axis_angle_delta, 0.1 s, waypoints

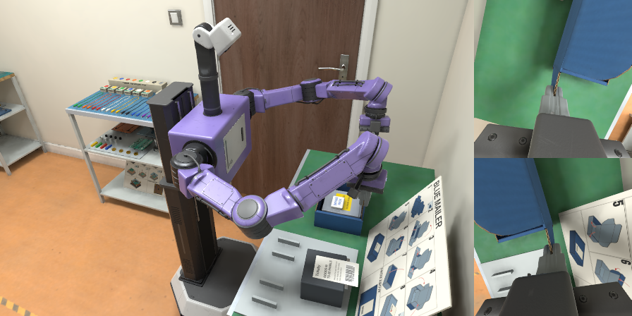R 588 -143 960, 5 24 -97, 99 -11 2, 2. L 588 139 960, 4 -24 -97, -99 -11 -2, 2. Base. Camera 567 -984 1641, -34 76 -55, 93 37 -7

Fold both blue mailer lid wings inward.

right position: -1.2 0.4 -0.1; rotation: 0.02 0.01 -1.00 17.2; gripper: 0.0
left position: -1.3 -0.4 0.0; rotation: -0.02 0.01 1.00 17.4; gripper: 0.0
base: 0.0 0.0 0.1
